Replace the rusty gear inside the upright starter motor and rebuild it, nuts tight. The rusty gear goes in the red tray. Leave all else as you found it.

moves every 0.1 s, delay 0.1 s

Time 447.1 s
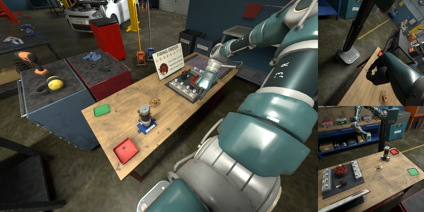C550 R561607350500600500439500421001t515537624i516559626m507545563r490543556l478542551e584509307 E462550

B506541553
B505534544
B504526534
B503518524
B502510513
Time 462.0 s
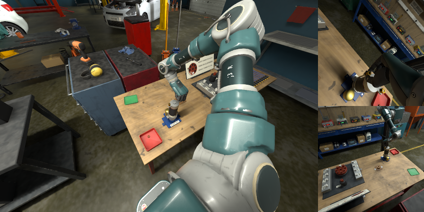C550 R535623362500600500576500435004t515531624i516556625m506544574r490540566l479539559e553523329 E462550

R499499499500505500500m500500497r500500497
R500499499500525500500t501511497m500500497r500500497l501501498
R500499499501545500500m500500497l500500498
R499499499501556500500i502488496m500500497r500500497l500500498
R499499499500558500500m500500497r500500497l500500498
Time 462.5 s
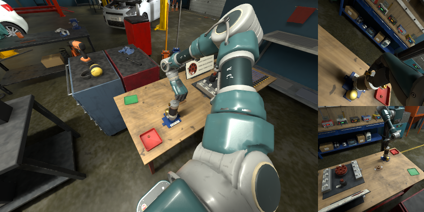C550 R536623362501600500553500415002t514533624i516556625m507544569r490540561l479540555e554525330 E462550

R500499499500559500500
R500499499500559500500m500500497r500501498l500501498
R501499499501559500500
R501499499501559500500
R501499499501557500500t503510497m500501498r499501499l500501499
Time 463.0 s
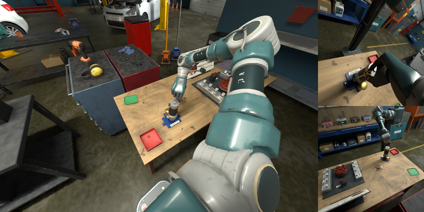C550 R535623362501600499456499410002t514533624i516556625m507544565r490541558l479540552e569530325 E462550

R501499499501555500500
R501499499501555500500
R500499499501556500500m500500499r500501499l500501499e520477472
R500499498501558499500
R501499498501559499500
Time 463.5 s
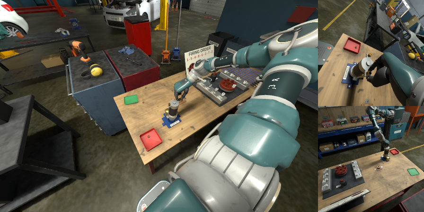C550 R533624362499600499401499485002t514534624i516556626m507545563r490541557l478541551e586526311 E462550

R501499498501559499500
R502499497501559500500
R502499497501559499500
R502499497501559499500
R501499497500559499500
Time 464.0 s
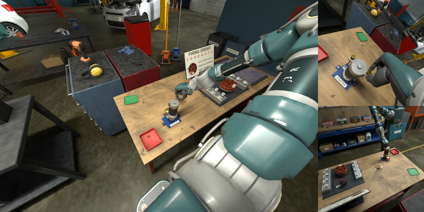C550 R533623362498600500435499576002t514533624i516556625m507545563r490542556l478542551e583510305 E462550

R501499496500559500500e469491518
R501499496500559499500e466497522
R500499496500558499500e466502524
R500499496500558499500e467508525
R499500496500558500500e480519525
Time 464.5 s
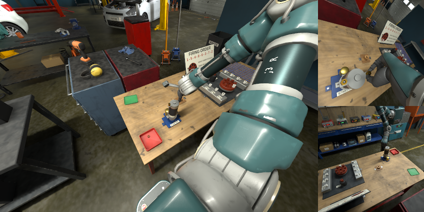C550 R535623362499600500531500595002t515533624i516556625m507545563r490542556l478542551e568506313 E462550

R499499496500559500500
R499499496499557501500
R499499497499540500500
R498499497499519500500
hold
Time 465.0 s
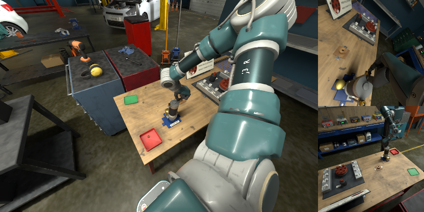C550 R536623362500600501595499532002t515533624i516556625m507545563r490542556l478542551e558514323 E462550

hold
hold
R499499498500497500500t501506498i501492497r500501500
R499499498500492500500t500501500i500499500r500501500
R500499499500474500500t500499500i500501500r500499500
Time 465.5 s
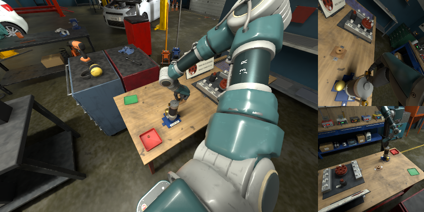C550 R535622362501600500596499528002t515533624i516557626m507545563r490542556l478542551e557514323 E462550

R500499499500455500500t500498500i500501500r500499500e524492485
R500499499500443500500t500498500i500501500
R500500498500441500500t500497500i500502500e533491476
R499500499500441500500t500494500i500508499m500499503r500499502l500499502e531491475
R499500498500441500500i499508499m500500504r500499503l500499503e528491474
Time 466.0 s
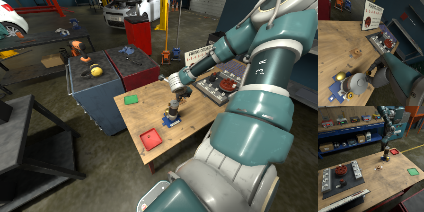C550 R535623362500600500554500584007t515531624i516560626m507545563r490542556l478542551e568511316 E462550

R499499498501441500500t500498500i499506499m500499508r500499507l501498506
R499499498501441500500l500499504
R500499499500441500500m499501504
R500499499500441500500i500499500m499500502r500500502l500500502
R500499500500442500500m500500502r500500502
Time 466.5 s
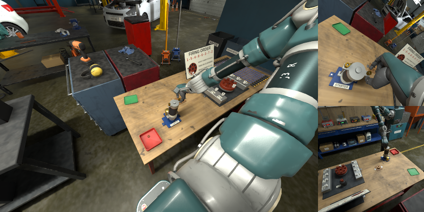C550 R533623362499600500456500590014t515527624i515568625m507544571r490540563l478540556e581509306 E462550

R499499499500442500500m500500502r500500502e512524507
R499499498499441500500m500500502r500500502l501500501
R499500497499441500500m500500502
R499499498499441500500l500500501
R499499498499441500500l500499501
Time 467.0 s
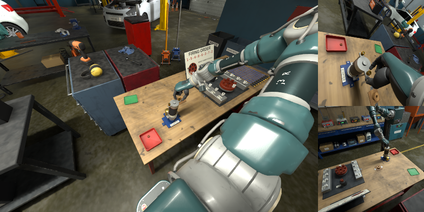C550 R533623362500600500401500510013t515527624i515567625m506544573r490540566l479540558e585519309 E462550

R499499498499442500500
R500499497499444501500e469518531
R499499496499443501500
R498498496499442500500
R498499496499441500500
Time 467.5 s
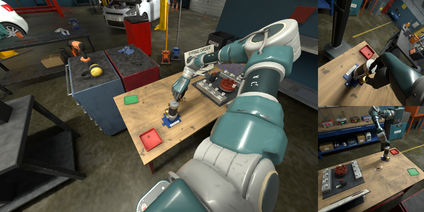C550 R535624362500600500437500422013t515527624i515567625m506544574r490540566l478539559e574530322 E462550

R499499497499442500500
R500499497500442500500
R501499497500442500500
R500499497500442500500
R500499498500444500500
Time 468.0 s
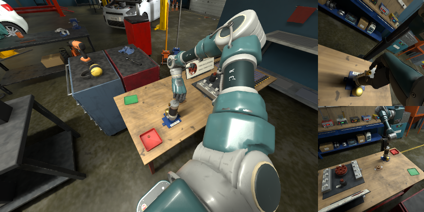C550 R535623362501600500533500406013t515527624i515567625m506544574r490540566l478539559e556526329 E462550

R500499498500462500500
R500499499500483500500
hold
hold
hold
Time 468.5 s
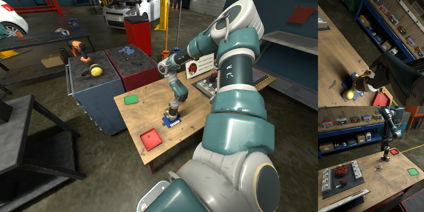C550 R535623362500600500577500437013t515527624i515567625m506544574r490540566l478539559e552522329 E462550

Rt500503500i500496500
hold
hold
R500499498t499503500i500496500
Ri500496500
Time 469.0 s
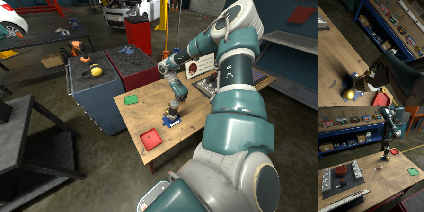C550 R535623362500600500577500436009t515530624i515563625m506544574r490540566l478539559e552522329 E462550

Rt500503500
Rt500503500i500496500
Ri500496500
Rt500503500i500496500
Rt500501500i500498499
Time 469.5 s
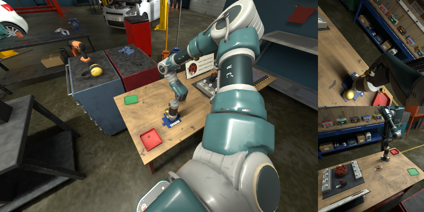C550 R535623362500600500577500436003t515533624i516559626m506544574r490540566l478539559e552522329 E462550

Rt501506498i501493497m500500498r500500498l500500499
Rt501511497i502489496m500500497r500500497l501500497
R500500498500510500500t501512496i502489496
R500499498500531500500i502489496m500500497r500500497l501501497
R500499499500550500500i502488496m500500497r500500497l501501498
R500499499500558500500i502489496m500500497l501501498
R500499499500559500500t503511497m500500497r500500497l500500498
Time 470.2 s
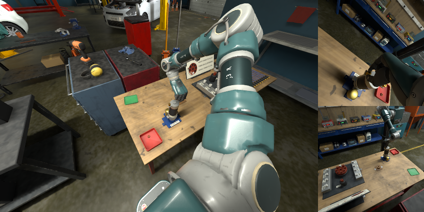C550 R535623362501600500549500413001t514534624i516557625m507544570r490540562l479540555e554525330 E462550

R500499499501559500500
R500499499501559500500m500500497r500501497l500500498e539511487
R500499499501559500500
R501499499500558500500m500500497r500501498l500501498
R501499498500556500500
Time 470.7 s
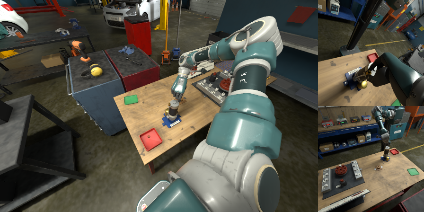C550 R535623362500600500451500413001t514535624i517557625m507544566r490541558l479540553e570530325 E462550

R500499498501555499500t504511497i501488496m500501498r499501499
R500499498501554499500e528485471
R500499498501555500500
R500499498501556500500m500500499r500501499l500501499
R500499498501558499500
